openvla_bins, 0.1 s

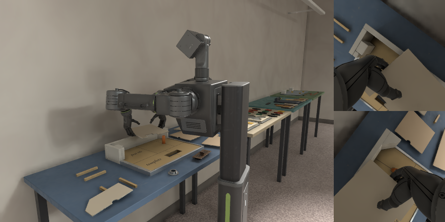R -79 93 1566, -53 79 -31, 56 60 57, 61, tips 13 3 105, 18 75 105, 3 76 105, -10 77 102, -23 78 91. L -193 110 1477, 64 48 60, 44 -87 23, 62, tips 13 -2 105, 18 -76 105, 4 -77 105, -11 -77 102, -24 -79 90. Base. Camera 527, -2 -98 -19

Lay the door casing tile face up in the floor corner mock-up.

128 128 128 128 128 128 191 128 128 128 128 128 128 128 128 128 128 128 128 128 128 128 128 128 128 128 128 128 196 128 128 128 127 128 129 128 128 128 128 128 128 128 128 128 127 125 125
